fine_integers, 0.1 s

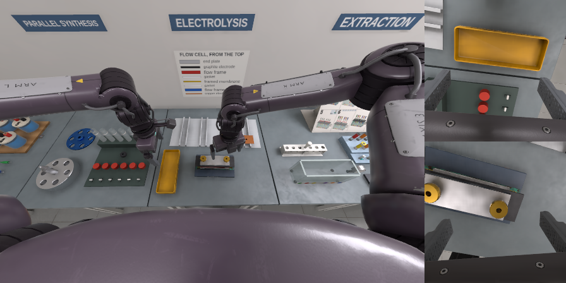R 417 -60 1000, 0 0 -100, 32 -95 0, 110. L 401 215 1057, 0 0 -100, -100 -6 0, 110. Base. Head 0 57. Camera 126 1 1547, 54 0 -84, 0 -100 0
41736,-5990,99998,30973,5009,-20,11000,40077,21506,105650,22833,-21563,4,11000,0,0,0,13,9995

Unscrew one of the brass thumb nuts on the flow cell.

41726,-5997,97547,30993,5017,28,11000,40034,21517,105648,22836,-21564,0,11000,-6,7,0,24,9970
